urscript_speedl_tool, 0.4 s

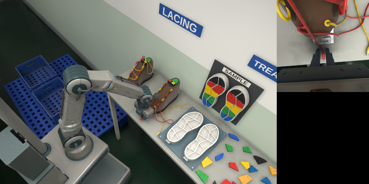R 28 1021 599, 0 100 0, 65 0 -76, 15. Camera 1034, 0 79 61, 100 0 0

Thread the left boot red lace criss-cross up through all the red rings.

speedl(in_tool([0.000, 0.002, 0.001, 0.00, 0.00, 0.00]), a=5)
rq_move(255)
